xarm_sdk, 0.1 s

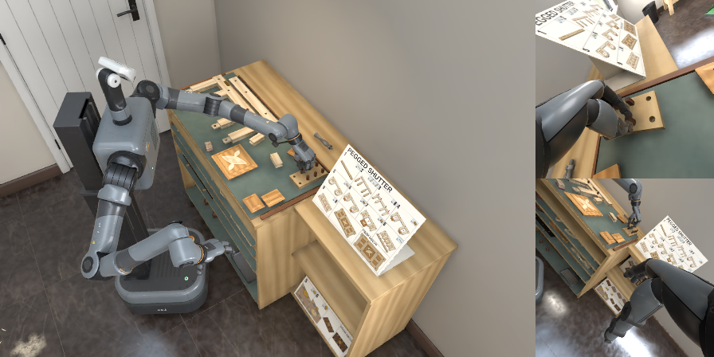R 372 -449 1005, 1 -1 -100, 70 72 0, 96, tips 17 -13 122, 29 106 123, 6 107 125, -18 107 121. L 731 58 885, 0 1 -100, -78 63 0, 0, tips 16 -35 124, 24 -56 125, 6 -44 74, -13 -40 66. Base. Camera 534 -1190 2294, 2 65 -76, 100 -4 0
right.set_servo_cartesian([372.3, -449.4, 1004.6, 180.0, 0.6, 135.9])
right.set_gripper_position(850)
right.move_thumb(16.9, -12.8, 121.9)
right.move_index(29.1, 106.1, 123.5)
right.move_middle(5.6, 107.1, 124.6)
right.move_ring(-18.0, 106.9, 121.0)
left.set_servo_cartesian([731.0, 57.9, 885.3, 180.0, 0.5, -129.0])
left.set_gripper_position(0)
left.move_thumb(16.0, -35.1, 123.6)
left.move_index(24.2, -55.5, 125.0)
left.move_middle(5.6, -43.7, 73.6)
left.move_ring(-13.1, -40.2, 65.5)
base.move(0.0, 0.0, 0.0)

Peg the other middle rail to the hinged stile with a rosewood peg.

right.set_servo_cartesian([372.3, -449.3, 1004.7, 179.9, 0.6, 135.9])
right.move_thumb(16.8, -12.7, 121.9)
right.move_index(29.1, 105.9, 123.5)
right.move_middle(5.6, 107.0, 124.6)
right.move_ring(-18.0, 106.8, 121.1)
left.set_servo_cartesian([731.0, 57.8, 885.5, 180.0, 0.5, -129.0])
left.move_thumb(19.0, -48.3, 119.1)
left.move_index(23.3, -43.3, 120.0)
left.move_middle(5.6, -43.7, 70.6)
left.move_ring(-13.1, -40.2, 62.7)
base.move(0.0, 0.1, 0.0)
